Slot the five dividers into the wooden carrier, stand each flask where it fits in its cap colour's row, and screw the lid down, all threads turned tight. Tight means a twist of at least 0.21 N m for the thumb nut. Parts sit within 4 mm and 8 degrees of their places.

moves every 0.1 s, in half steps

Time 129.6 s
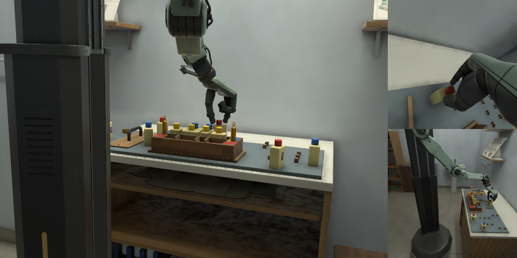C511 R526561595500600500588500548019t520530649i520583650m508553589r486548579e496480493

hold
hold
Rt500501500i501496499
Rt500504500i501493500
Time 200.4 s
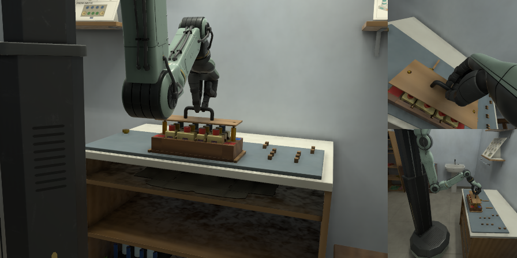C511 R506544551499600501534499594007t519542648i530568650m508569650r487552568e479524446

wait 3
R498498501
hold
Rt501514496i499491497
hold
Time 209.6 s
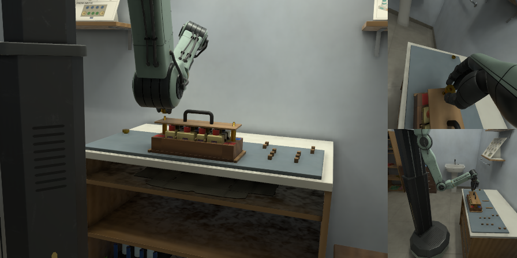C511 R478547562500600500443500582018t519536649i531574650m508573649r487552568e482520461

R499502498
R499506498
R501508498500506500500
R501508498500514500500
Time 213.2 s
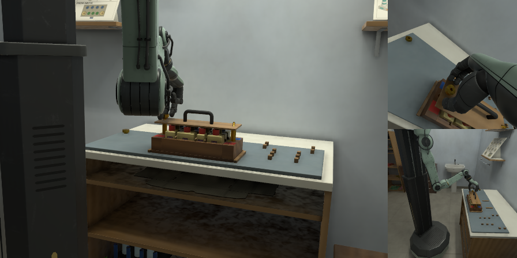C511 R478551561500600500534500594048t520523648i531590650m508590650r487548579e474523450

R507502519
R509504525
R507504525
R496502524t500502500
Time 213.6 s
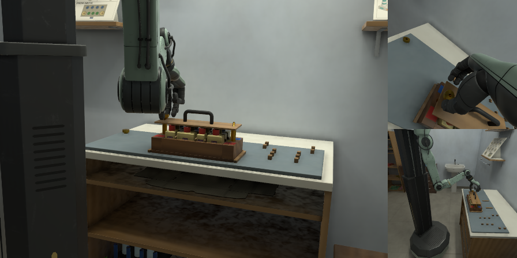C511 R479552566500600500534500594054t519516649i531590650m508590650r487548579e474522455

R484502525t501507500
R486502533t501511500
R498502538t501513500
R516500535t499514499
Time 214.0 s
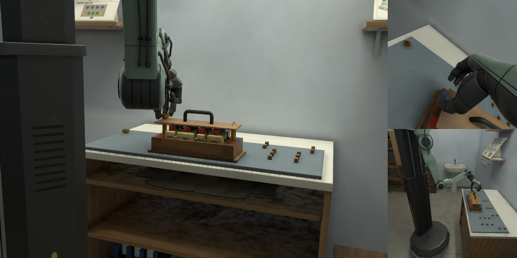C511 R477552572500600500534500594052t522518649i531590650m508590650r487548579e474521460

R532498527t498512499
R539498508t497506499
R538500488t499498500
R525500471t500494500
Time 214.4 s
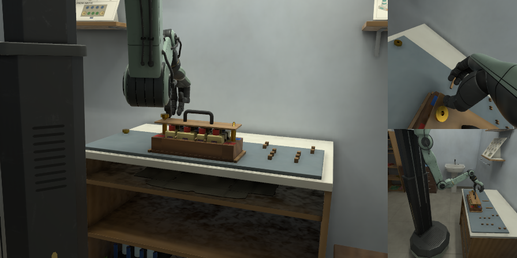C511 R485552574500600500534500594042t519529648i531590650m508590650r487548579e476520462

R506500461
R491500465t500495500
R478502473t501491501
R469502483t503490502
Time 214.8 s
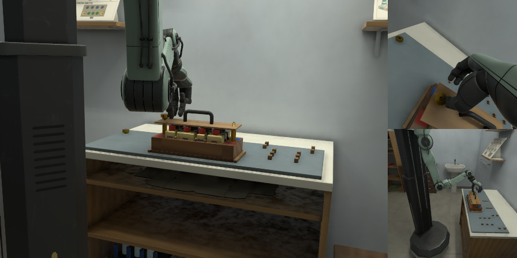C511 R484552567500600500534500594044t516527648i531590650m508590650r487548579e476522456

R464502495t505491502
R463502510t509495501
R471502522t510501501
R482500534t509506500
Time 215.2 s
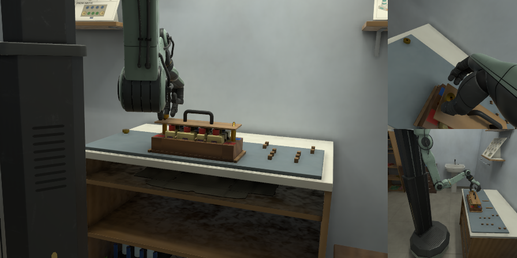C511 R478552568500600500533500594058t519513649i531590650m508590650r487548579e474522456

R496498538t505509500
R515498533t501509499
R529498525t498505499
R537500507t496502500
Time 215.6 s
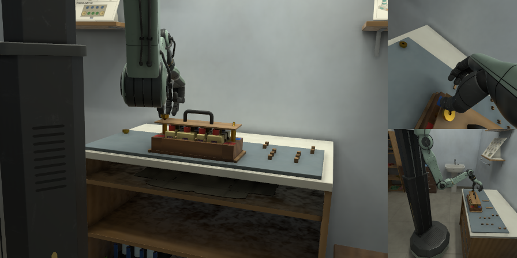C511 R480552575500600500534500594048t524523649i531590650m508590650r487548579e475520463

R538500488t495500500
R527500470
R508500461t496497500
R492502463t498495500
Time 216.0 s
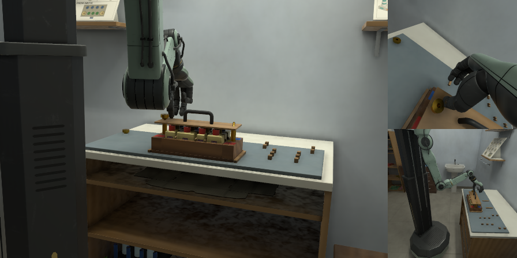C511 R486552570500600500534500594043t518528648i531590650m508590650r487548579e476522458

R478502473t500493501
R467502486t502492501
R464500497t505493501
R463500510t509496501
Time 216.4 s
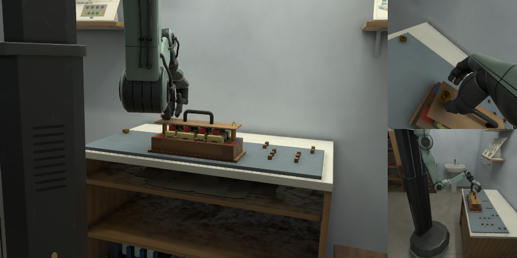C511 R481552566500600500533500594053t511517648i531590650m508590650r487548579e475522455

R469500523t511502501
R480498532t511507500
R494498539t507511500
R514500536t503512499
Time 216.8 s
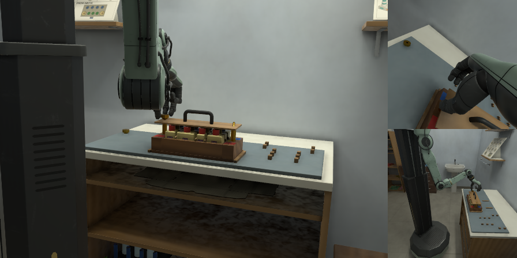C511 R477552572500600500534500594053t524518649i531590650m508590650r487548579e474521460

R530498527t500508499
R537498509t496502500
R538498488t495499500
R525500471
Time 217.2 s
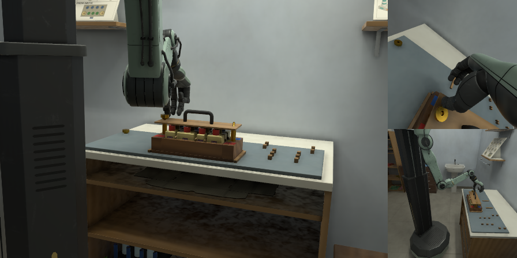C511 R485552574500600500534500594046t521524649i531590650m508590650r487548579e476520462

R508500461t498498500
R492502463t498495501
R478502473t500493501
R467502484t502492501
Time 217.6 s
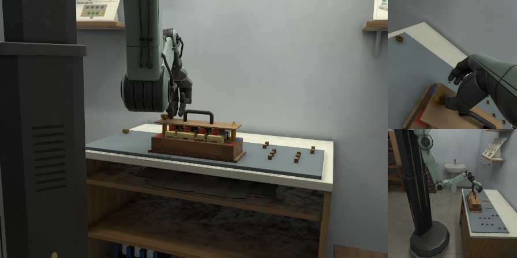C511 R485552567500600500534500594045t516525648i531590650m508590650r487548579e476522456

R465502493
R470502487t508497501
R478502479t510502501
R487504483t507503500
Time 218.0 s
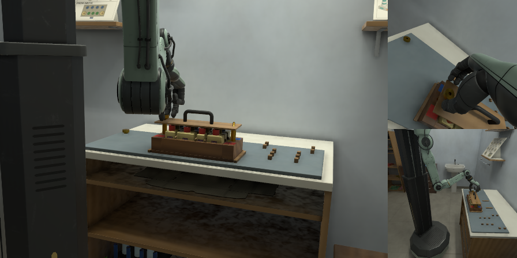C511 R479552564500600500534500594052t520519649i531590650m508590650r487548579e474523452

R498504492t501503500
Rt499503499
Rt498503499
Rt497503499
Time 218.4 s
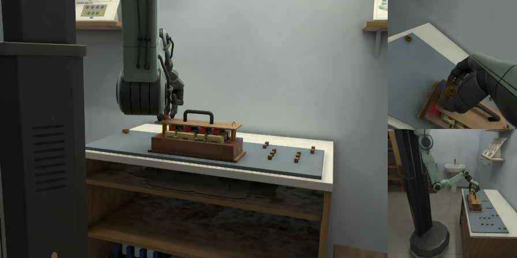C511 R478552563500600500534500594049t521522649i531590650m508590650r487548579e474523451

Ri499499500
R502502501
R506500515
R509498527t499501501
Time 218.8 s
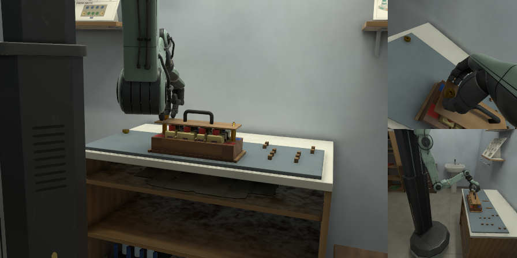C511 R479552565500600500534500594049t519521648i530589650m508590650r487548579e474523452

R497498530
R485498531t500505500i501501500
R486498535t502510499
R498498538t502514499
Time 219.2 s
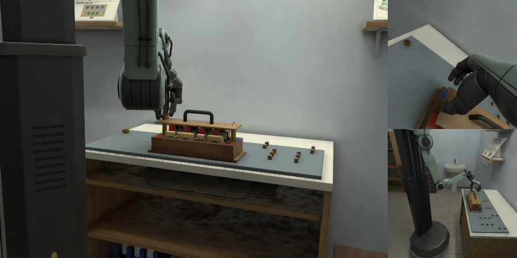C511 R477552571500600499534501594056t521514649i531590650m508590650r487548579e474522458

R516500537t500515499
R533500531t498513499
R539498508t497507499
R538498488t499499500
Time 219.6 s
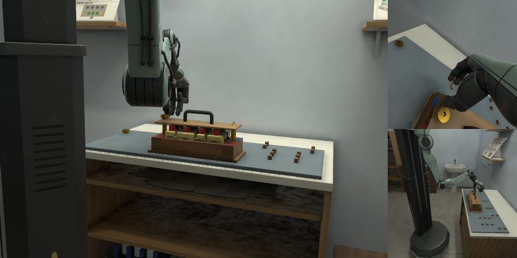C511 R484552575500600500534500594041t520530648i531590650m508590650r487548579e475520463

R525498471t500495500
R507500463t500493501
R491500467
R478502473t501492501
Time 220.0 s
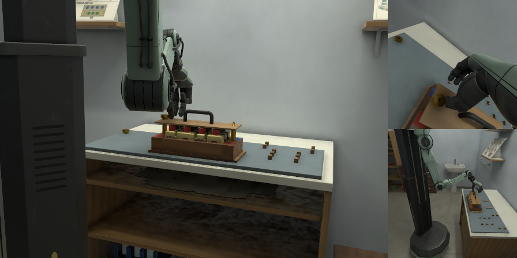C511 R485552568500600500534500594042t516528648i531590650m508590650r487548579e476522457

R469502483t503492501
R464502495t506491501
R461500510t510494501
R467500525t512500501
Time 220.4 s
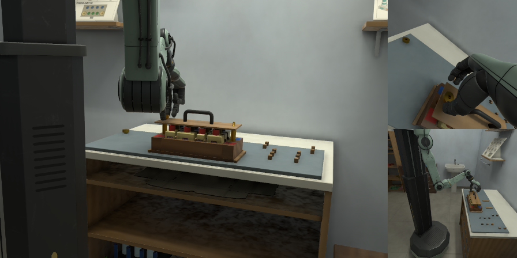C511 R478552567500600500533500594058t517513649i531590650m508590650r487548579e474522455

R480500534t510506500
R497498536t506509500
R517500533t502508499
R529498525t497504500
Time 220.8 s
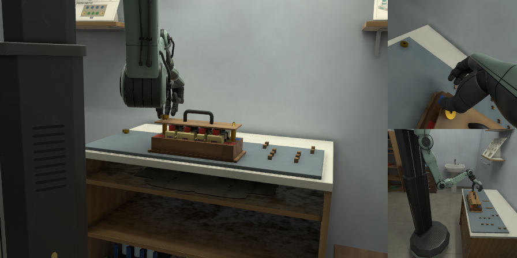C511 R479552575500600500534500594049t526522649i531590650m508590650r487548579e474521462

R537498507t495502500
R536500488t495500500
R525502471t496499500
R508500461
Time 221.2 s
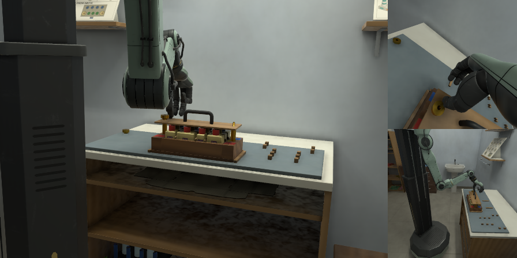C511 R486552572500600500534500594043t520527648i531590650m508590650r487548579e476521460

R492500463t498495500
R478502473t499493501
R469502485t501492501
R464502497t504493501
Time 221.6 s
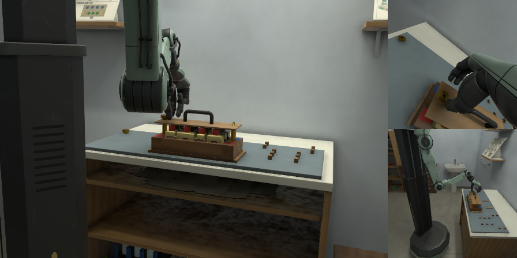C511 R482552566500600500534500594050t511521648i531590650m508590650r487548579e475522455

R463500510t508496501
R469500523t511501501
R480498532t512506500
R494498539t509511500
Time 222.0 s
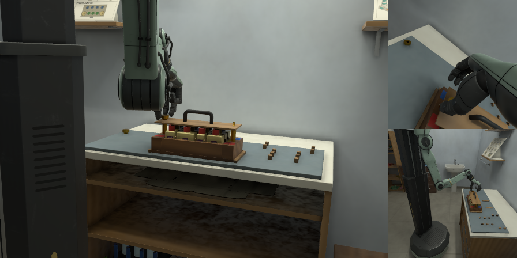C511 R477552571500600500534500594057t523514649i531590650m508590650r487548579e474522458

R514500536t504512499
R530498527t500509499
R537498509t497503500
R538498488t495500500
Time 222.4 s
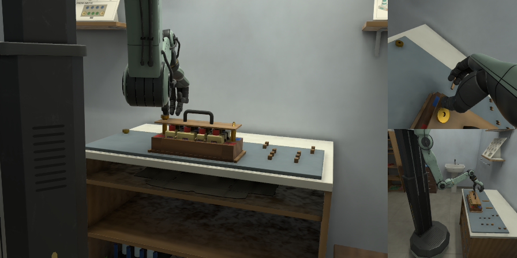C511 R484552575500600500534500594046t523525648i531590650m508590650r487548579e475520463

R525500471t496498500
R507500463
R492502463t498496501
R478502471t500493501
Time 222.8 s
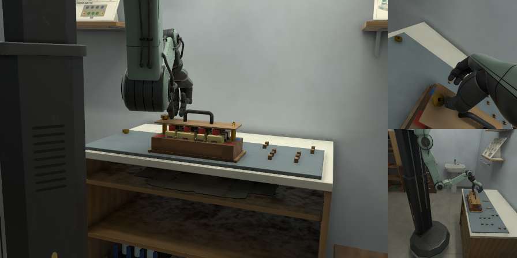C511 R485552568500600500534500594043t517527648i531590650m508590650r487548579e476522457

R467502484t502492501
R466502497t504493501
R476500502t508496501
R486500504t510502501
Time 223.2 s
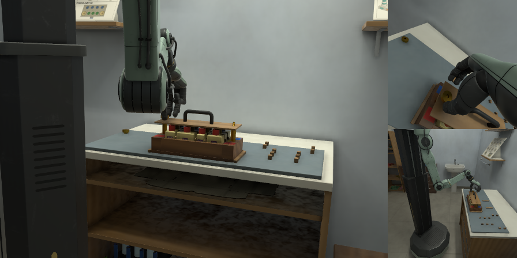C511 R480552566500600500534500594056t516515649i531590650m508590650r487548579e475522455

Rt509505500
Rt508507500
Rt506509500
R501500504t504510500
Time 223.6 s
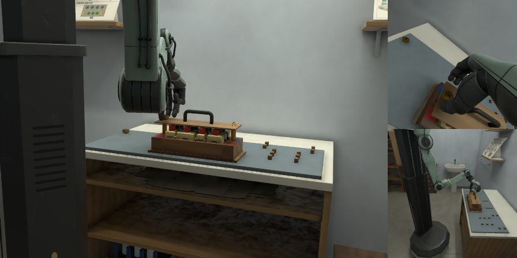C511 R480552566500600500534500594055t522515649i531590650m508590650r487548579e475522455

Rt502512499
R498498507t501513499
R488498516t501514499
R480500526t501515498
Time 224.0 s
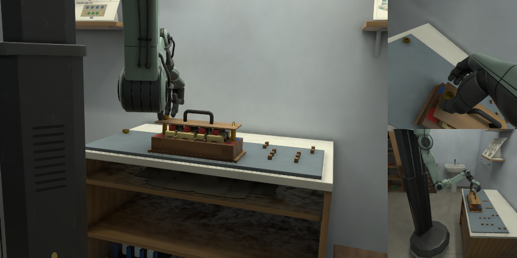C511 R478552567500600500534500594054t522517649i531590650m508590650r487548579e474522455

R484498533t500515498
R498498538t498515498
R516500535
R524498527t497501500
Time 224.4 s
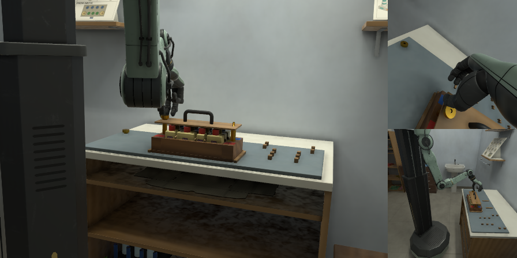C511 R479552575500600499534500594038t521532647i531590650m508590650r487548579e474521462

R502498508t498493501
R475498484t498491501
R473500460502486499500
R490500445500470500500t499496500
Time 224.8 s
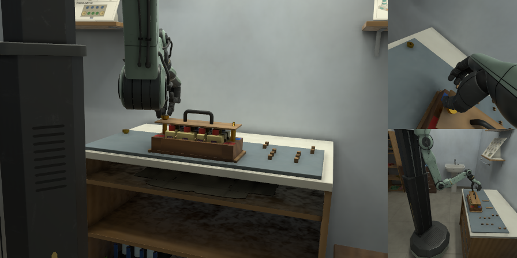C511 R475552570500600501527499596044t522527648i531590650m508590650r487548579e474521459

R508502444498456501500t498495501
R518500452500444500500t496495501
R515500471500438500500t498497500
R504500493500436500500t499500500
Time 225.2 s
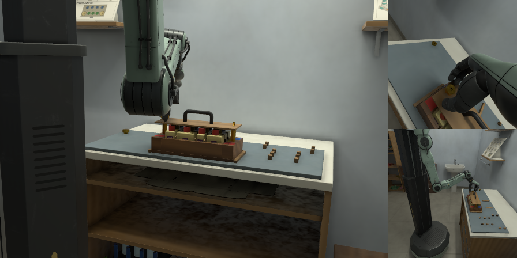C511 R478552561501600500484500599049t519521649i531590650m508590650r487548579e477523451

R501502502498434501500t500501500
R501500502498430501500
R501498502499426502500
R502498501501422502500
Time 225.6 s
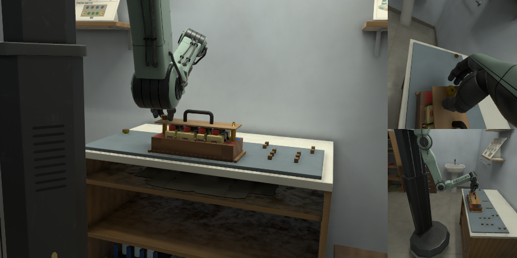C511 R478552562500600500435500576048t519522649i531590650m508590650r487548579e481521460

R502500501500418500500
R502500501498416501500
R501498502498418501500
R501498502498426501500
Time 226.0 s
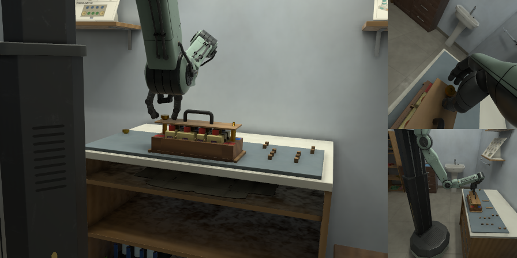C511 R478552562500600501403500523048t519522649i531590650m508590650r487548579e487514476

R502498499498436501500
R502498499498462501500
hold
hold
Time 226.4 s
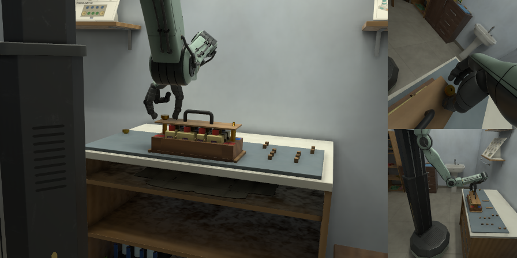C511 R478552562500600500400500500048t519522649i531590650m508590650r487548579e488509485

hold
R498500501t500504500i500496500m500497500
Rt500506500i500495500m500495500
Ri500495500
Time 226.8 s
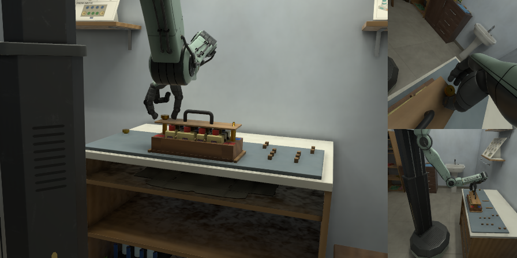C511 R478552562500600500400500500040t519526649i531586650m508586650r487548579e488509485

Rt500505500i500495500m500495500
R502500499t500505500i500495500m500495500
Rt500505500i500495500m500495500
Rt500505500i500494500m500495500
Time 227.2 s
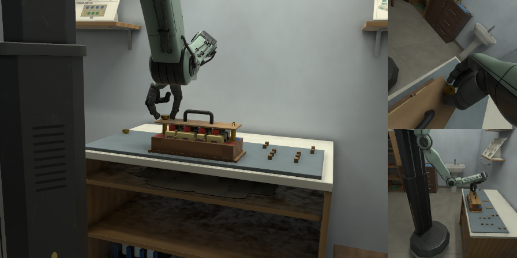C511 R478552562500600500400500500029t519532649i531580650m508580650r487548579e488509485

Rt500506500i500495500m500495500
Rt500502500i500494500m500495500
Rt500500499i500494500m500495500
R498500499i500494500m500495500
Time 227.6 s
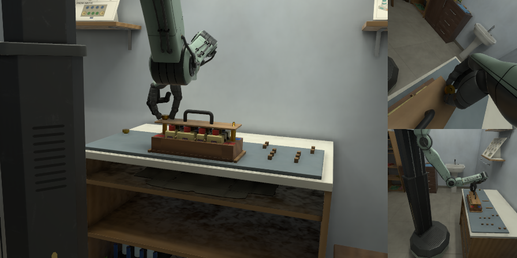C511 R478552562500600500400500500022t519533649i531574651m508575650r487548579e488509485

Ri499500499m500495500
Rt501510498i499497499m500498499r500500499
R502500499t502518496i499494498m500497498r500500497
Rr500500496
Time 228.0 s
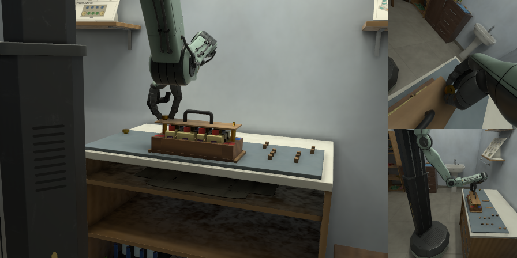C511 R478552562500600500400500500019t519535649i531573650m508574650r487548577e488509485

Rm499495498
R500500500500520500500i498493498r500500497
R500500500500556500500r500500497
R498500501502580499500t502515496m500494497r500500497
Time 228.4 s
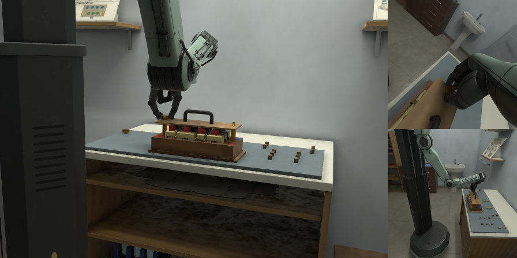C511 R478552562500600499404500528019t519535649i531573650m508573650r487548573e487512480

R498500501502588499500t502517495i499491497r500501497
R498500501500586500500t502519495i499490497m500493497r500501497
R498500501500582500500t503520495r500501497
R498500501502580499500t503520494i498491497r500501497
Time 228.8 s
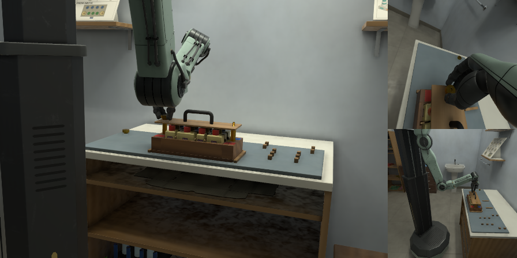C511 R478552562500600499440501580018t518535649i532572650m508573649r487549570e482520463

R498500499504576499500
R498498499502572499500
R498500501502568499500r500502499
R498500501502566499500
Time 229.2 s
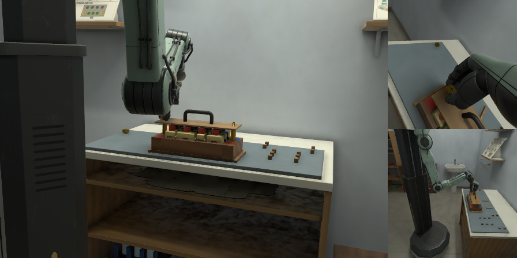C511 R478552562500600500491500600018t517536648i531572650m508574649r487551568e477523452

R498498501500566500500
R496500501500566500500
R496500501499564498500t505519495i498490497
R498498501499566498500
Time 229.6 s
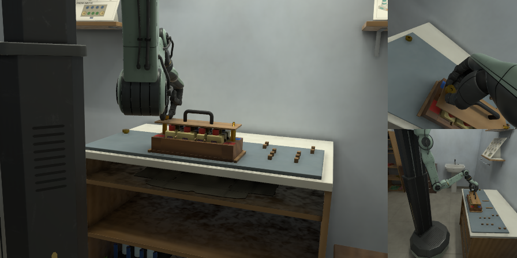C511 R478552562499600500540500592018t518536648i531573650m508574650r487552567e474523451

R496500501499568498500
R497500503499570498500
R497500503500574500500
R497500503500578500500
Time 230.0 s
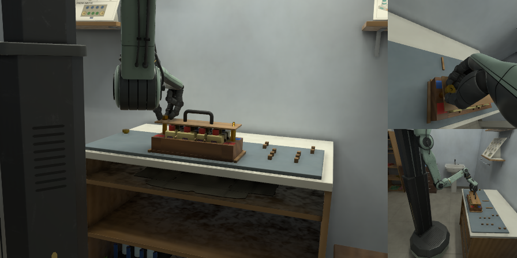C511 R478552562499600501582500557018t518536649i531573650m508574650r487552567e470522458

R497500503498582501500
R497500503498584501500
R497498503498560499500
R499498502498526499500t505518495m500491496
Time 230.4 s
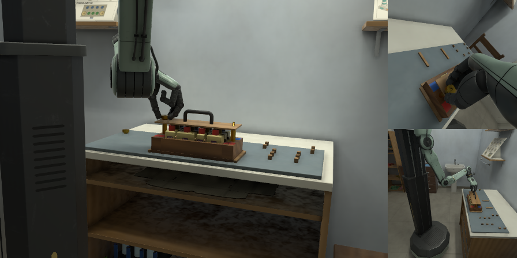C511 R478552562500600500600500510018t518536648i531573650m508574650r487552567e466516472

hold
hold
Rt503512497i498493498m500494498
Rt500503499i500498499m500499499
Rt499500500i500501500m500501500
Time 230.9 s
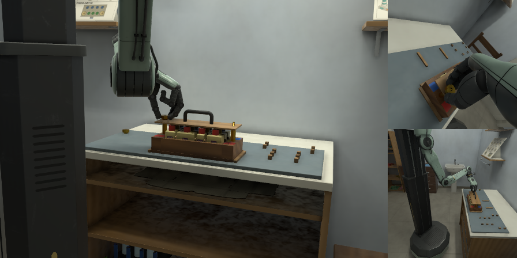C511 R478552562500600500600500509021t519535649i532574650m508575650r487552567e466516473

Rt499499500
Ri500501500m500501500
Rt500499500
Rt500496500i500503500m500503500
R500500500t501494500i500507500m500506500r500498504
Rt501496500i499506500m500507500r500499506
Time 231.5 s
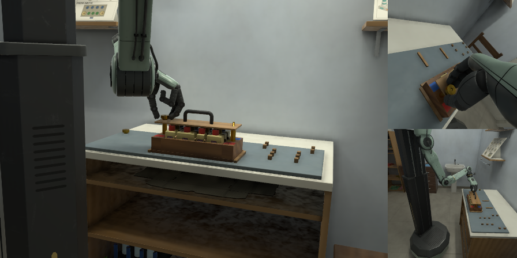C511 R478552562500600500600500509031t518530649i532580650m508580650r487551570e466516473

Rt501499500m500503500r500499506
Rt501501500r500499507
hold
Rr500498505
